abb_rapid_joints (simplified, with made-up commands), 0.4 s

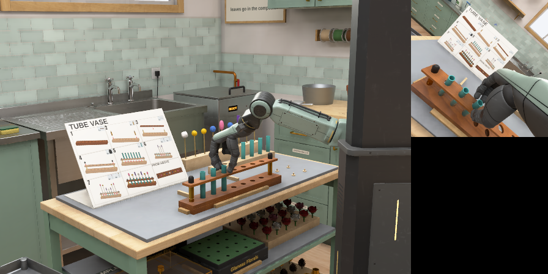R joints -76 -8 117 -19 -72 26, 238 423 128, 7 5 -100, 65 76 8, 26, tips 19 33 148, 31 79 150, 8 79 150, -13 49 77. Torso joints 812. Base. Camera -1382 484 592, 98 0 -22, 0 -100 -1
MoveAbsJ [-76.1,-7.8,117.5,-19.3,-72.5,25.6], v10, fine, tool0;
g_MoveTo 26.2;
Set_thumb [19.5,33.5,148.5];
Set_index [30.6,78.6,149.7];
Set_middle [8.2,78.9,149.9];
Set_ring [-13.3,49.4,76.9];
Set_torso [811.7];
Set_base [0.0,0.0,0.0];

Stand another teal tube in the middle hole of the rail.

MoveAbsJ [-74.1,-5.5,124.3,-17.4,-80.6,20.9], v150, fine, tool0;
g_MoveTo 26.6;
Set_thumb [19.6,33.2,148.5];
Set_index [30.6,78.7,149.7];
Set_middle [8.1,79.0,149.9];
Set_ring [-13.3,48.0,79.7];
